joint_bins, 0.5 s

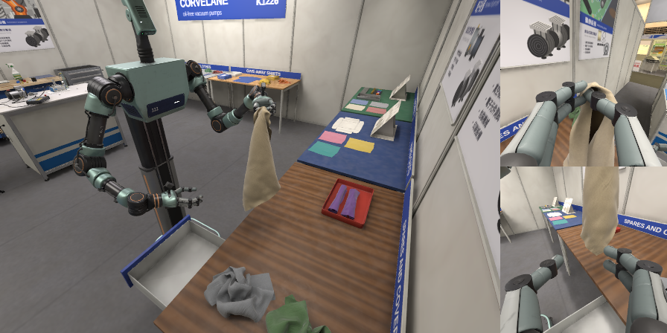R joints -13 29 94 110 -59 -4, 452 -192 1075, 46 87 -21, 89 -46 0, 59, tips 0 -39 146, 12 37 147, -12 38 146. L joints 30 1 104 61 -62 51, 659 64 1414, 64 -76 0, -76 -64 0, 0, tips 0 7 145, 12 -3 146, -12 -2 146. Torso joints 934. Base. Camera 1074 -698 1716, -46 70 -55, 84 54 -2

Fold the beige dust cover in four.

128 128 128 128 128 128 120 128 128 128 128 128 128 128 128 128 128 128 128 128 128 128 0 128 128 128 128 128 128 128 128 128 128 128 128 128
